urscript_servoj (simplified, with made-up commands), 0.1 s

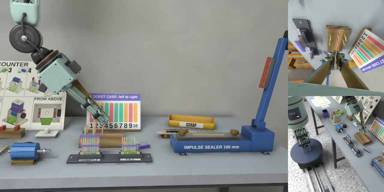R joints -49 55 127 37 -43 16, 637 484 97, 65 12 -75, 1 99 16, 4. Torso joints 259. Camera 698 -339 332, 10 98 -19, 100 -9 3
servoj([-0.8522, 0.9604, 2.2102, 0.6504, -0.7421, 0.2748])
rq_move(249)
set_torso([0.259])

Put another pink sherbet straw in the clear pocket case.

servoj([-0.8484, 0.9588, 2.2116, 0.6395, -0.7385, 0.2795])
rq_move(245)
